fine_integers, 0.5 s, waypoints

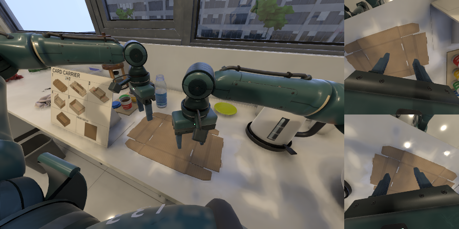R 351 55 135, 2 -1 -100, -51 86 -2, 64. L 409 253 162, -3 -1 -100, 55 83 -2, 64. Base. Head 20 38. Camera 110 30 437, 73 27 -62, 35 -94 0
35099,5512,13497,-8230,30142,-287,6406,40939,25304,16176,-8976,-29866,233,6386,0,0,0,3526,6713

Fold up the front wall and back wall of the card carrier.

34975,11158,9701,-15896,26707,-600,6406,50947,19148,11213,-17142,-25909,514,6386,-8,-4,0,3526,6713
